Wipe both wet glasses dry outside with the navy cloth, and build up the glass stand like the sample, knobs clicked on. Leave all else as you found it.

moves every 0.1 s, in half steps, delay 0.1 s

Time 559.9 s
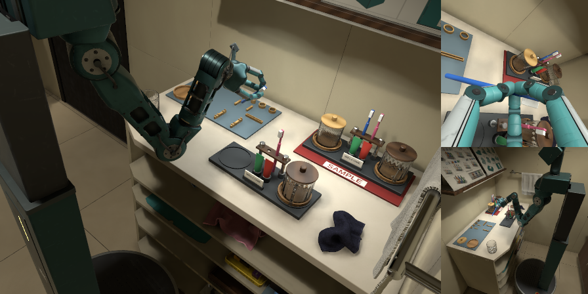C539 R541643494585544529546467418002t500493651i506504650m488507653e469671450

R521492435465506447500
R521500432457510453500
R523506433453514466500t500510495i489494493m519489488
R521512440450516485500t500511494i487493492m521488487
R519516449456516499500t500513493i485492490m523487485
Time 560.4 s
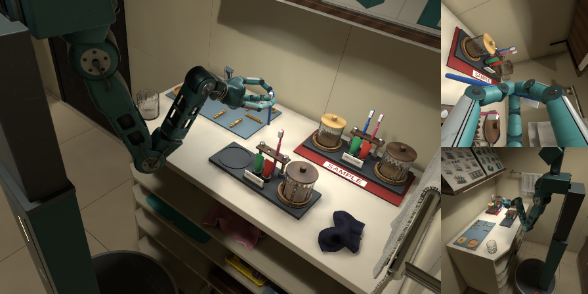C539 R547642477598514512519426435002t500493651i506504650m488507653e459675446

R513518466469512503500t500514492i485491489m524486484
R507520481483506503500t500512493i486492490m522487485
R501514493t500508495i491495494m518490489
R500508497499502499500
R500504500
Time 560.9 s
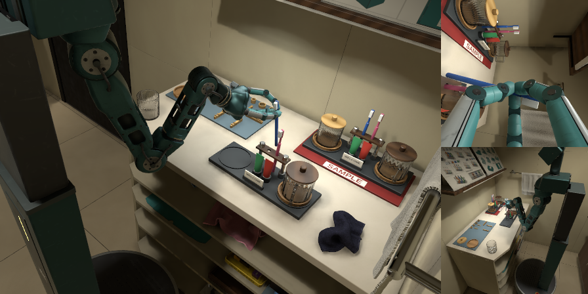C539 R549646470598517503516415450002t500493651i506504650m488507653e459675446

R501502501500500500500
hold
R500500500
R499500501501502501500
R499500501501508501500
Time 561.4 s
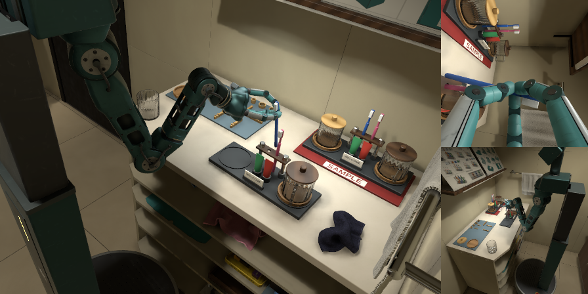C539 R550647470598517502516415450002t500493650i506504650m488507653e459675446

R499500501500514503500
R499500501500516503500
R497500503501518504500
R497500503501518504500
R497500503500518506500
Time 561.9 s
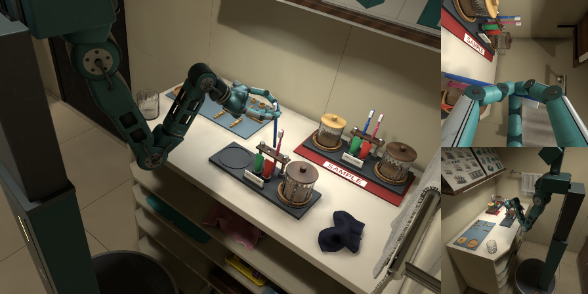C539 R549647470597520489512416447002t500493650i506504650m488507653e461674450

R499500501500518506500
R499500501501520504500
R499500501500520503500
R499500501500518503500
R499500501501518504500
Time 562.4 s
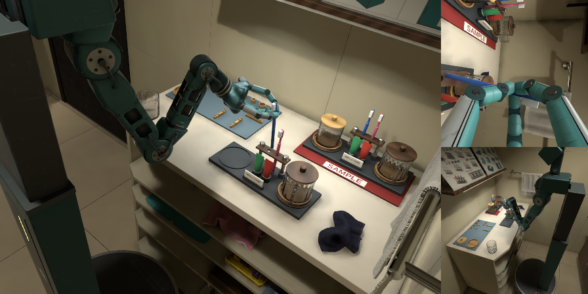C539 R549647470593524473506416446002t500493650i506504650m488507653e463672455

R499502501501518504500
R499502501501516504500
R499504501500512503500
R499508501500508503500
R500510500
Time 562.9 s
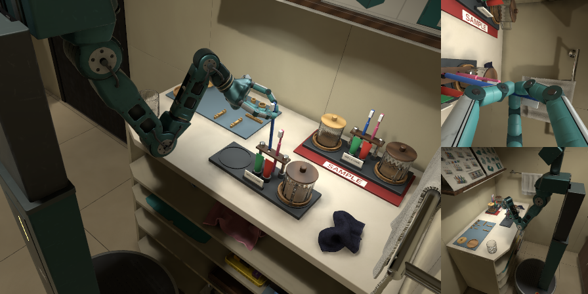C539 R548648470588527461501417445002t500493650i506504650m488507653e465670459

R500510500
R503512500
R503512503499498501500
R503512503
R504510501500500503500
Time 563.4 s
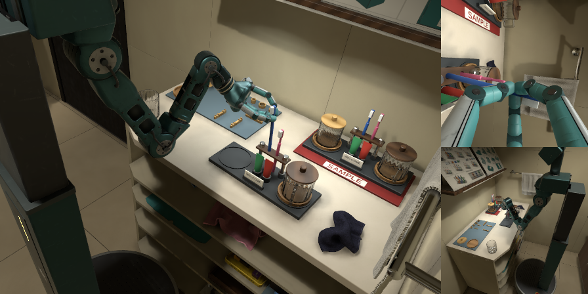C539 R548651470588528461502417445002t500493650i506504650m488507653e464671458

R503510500500500503500
R504510501499500504500
R504512501
R504510501499500501500
R503510500497500503500
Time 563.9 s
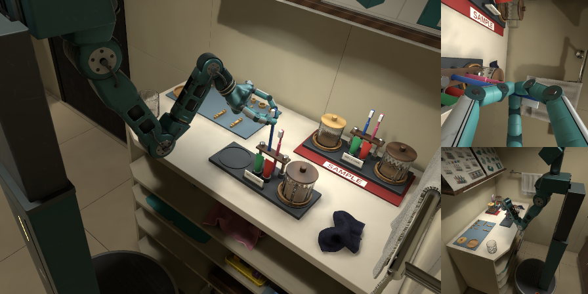C539 R550654470587530460504416445002t500493650i506504650m488507653e464671458

R503510500
R504510501500500503500
R503512503500500503500
R503510503500500503500
R501510501
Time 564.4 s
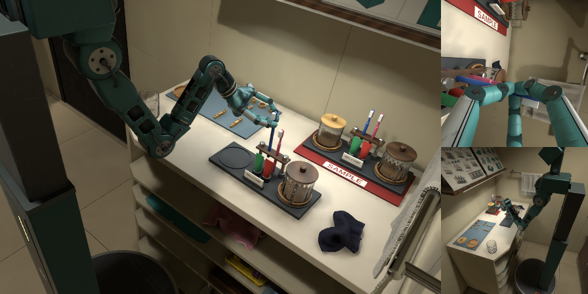C539 R550656471586531460506416446002t500493650i506504650m488507653e464671458

R503510500499500501500
R500512500
R500512500500500503500
R500512500
R500510500
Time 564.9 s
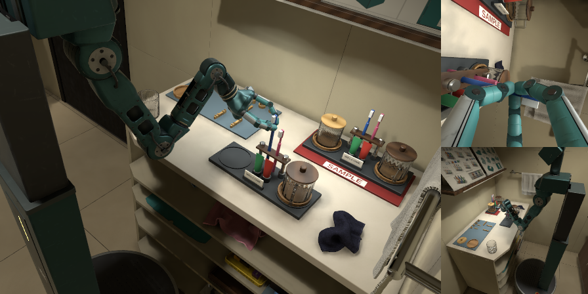C539 R551659471586533460507416447002t500493650i506504650m488507653e463671457

R500510500
R500510500
R500512500
R500512500
R500512500
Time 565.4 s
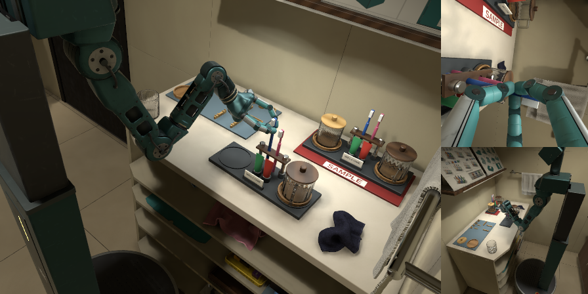C539 R551662471585533460507416447002t500493650i506504650m488507653e462672456

R500512500
R500512500
R500512500
R500512500t500509496m517489489
R500510500m517489489
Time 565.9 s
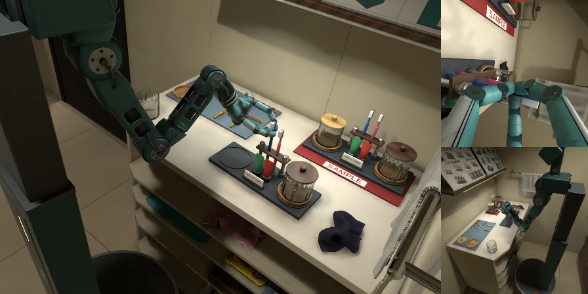C539 R551665471586533460507416447002t500493650i506504650m488507653e460673455

R500508500m517488489
R500506500m517488489
Rm517488489
Rm517488489
Rm517488489
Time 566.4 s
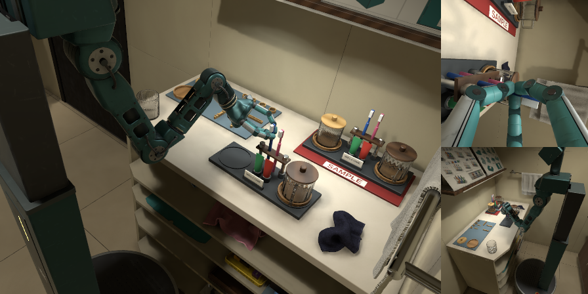C539 R551667471586533460507416447002t500493651i506504650m488507653e460673454

Rm517488489
Rm517488489
R500500500m517488489
R500500500499500501500m517488489
R499500499500500503500m517488489
Rm517488489
R499502499501500501500m517488489
R500502500500500503500m517488489
Rm517488489
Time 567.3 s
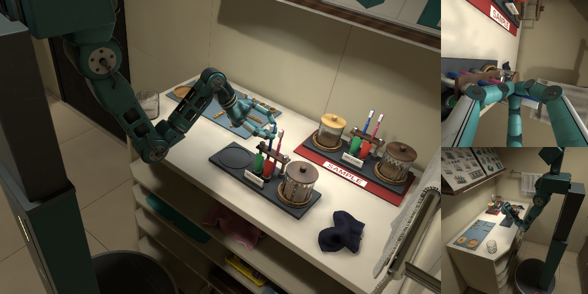C539 R551667470585534460509416446002t500493651i506504650m488507653e460673455

Rm517488489
Rm517488489
Rt500510494i488493492m519487487
Rt500506497i493496496m512492493
Rt500501499i499499499m502499499
Rt500499500i501500500m499500500
Rt500498500i501501500m499501500
Rt500498500i502501500m499501499
Rt500497500i502501500m499501499
Rt500490501i507504501m495503499
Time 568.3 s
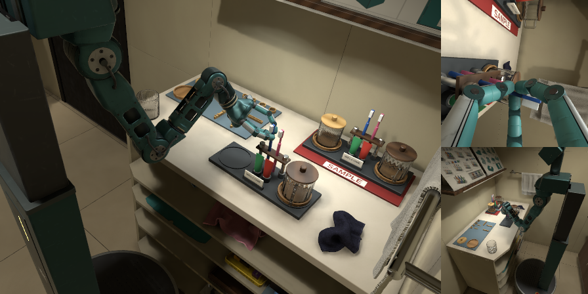C539 R551667471585535460509416447008t500491651i509505650m485509653e460673455

Rt500481501i513508502m490506499
Rt500478501i518510502m487507499
Rt500485501
Rt500494501
hold
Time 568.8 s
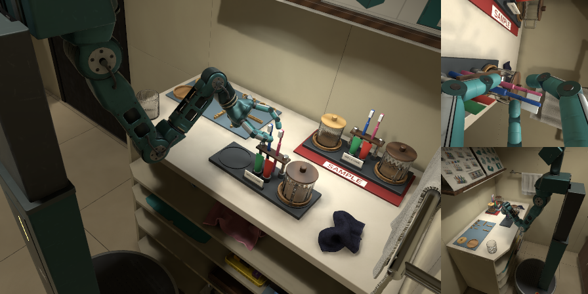C539 R551668471585535460509416447047t500467652i526515652m473516652e460673455

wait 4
R497498500
R493496502
R486494506
R478492512
R469488515
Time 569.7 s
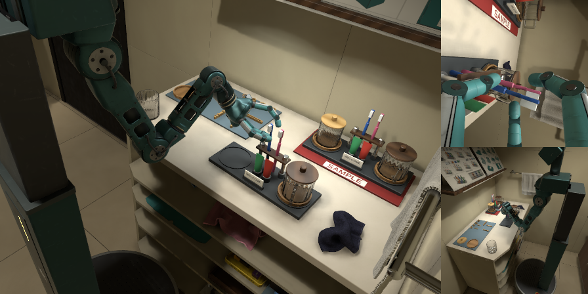C539 R549667471585535460509416447048t500468653i528516652m472516652e460673455

R466486515
R471486513
R479490510
R486494506
hold
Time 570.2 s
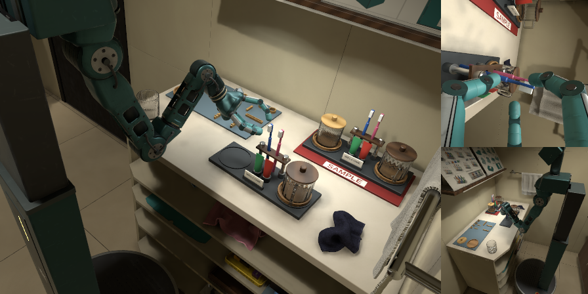C539 R541664475585535460509416447048t500468653i528516652m472516652e457673457

hold
hold
R496498501t500496499i504502500m497502500
R490496507501500499500t500490499i509505500m492505500
R475492520507498498500t500485500i513508500m487507500
R460488533513494498500t500483500i515509500m485509500
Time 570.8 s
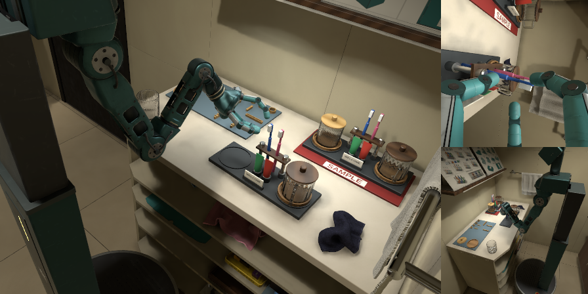C539 R540663476585535460509416446059t500462652i533519652m467519652e456674457

R447486552525490497500t500482500i516509500m484509500
R441488570538486495500t500482500i517510500m484509500
R438490585545486502500t500484500i515509500m485509500
R440492592544490515500
R442492595541494523500
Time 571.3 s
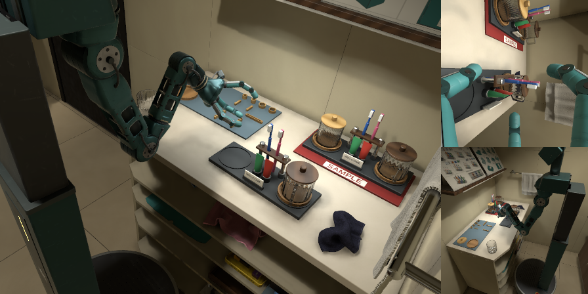C539 R525660493588543480515435425113t500435653i556532653m444532653e451674459

R444496596539496526500
R445498594536496529500
R445500594535498533500
R445502594532502536500
R447506596528504538500
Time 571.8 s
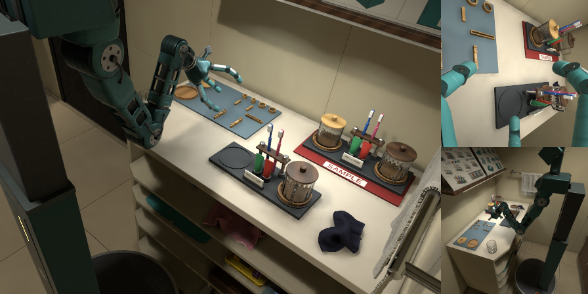C539 R510660519574568501529469409119t500432652i559534653m441534653e454669471

R448510597522506541500
R450512596515510545500
R450516596508512547500
R450520596504512545500
R450526596502514544500
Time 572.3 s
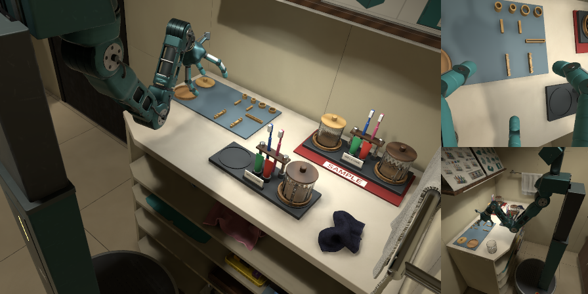C539 R496664544544590506527493404119t500432652i559534653m441534653e457660486

R451532597502514541500
R452542596502514538500
R454554591501514534500
R458570584499514530500
R465582571498512526500
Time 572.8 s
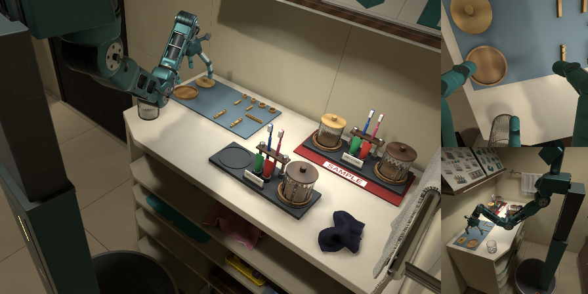C539 R482675569511599502515500401119t500432652i559534653m441534653e458649497

R477580547498508517500
R489566526500504508500
R497546509
R500528503
R503516500
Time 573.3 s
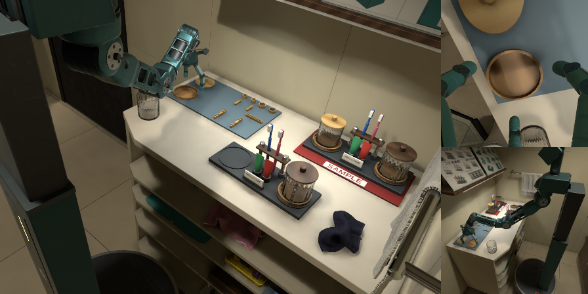C539 R477691578500600500510500400119t500432652i559534653m441534653e457647499

R500510500500500500500
hold
hold
hold
R501506499
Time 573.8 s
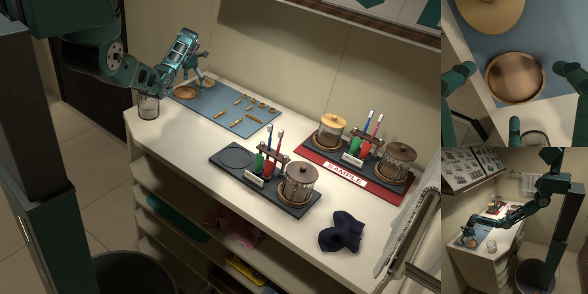C539 R477693578500600500510500400119t500432652i559534653m441534653e457647499

R500514497500502500500
R500522497
R500526497
R500522500
R500514500
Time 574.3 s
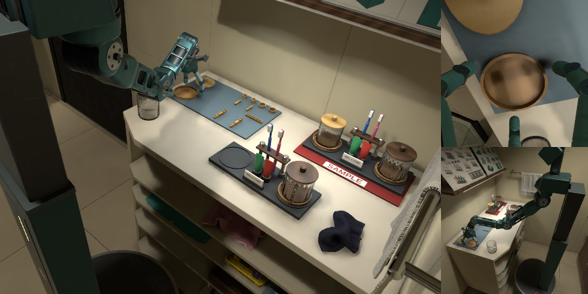C539 R477698578500600500509500400119t500432652i559534653m441534653e457648498

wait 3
Rt500506500i496498500m504498500
hold
Ri496498500m504498500
Ri496498500m504498500
Ri496497500m504498500
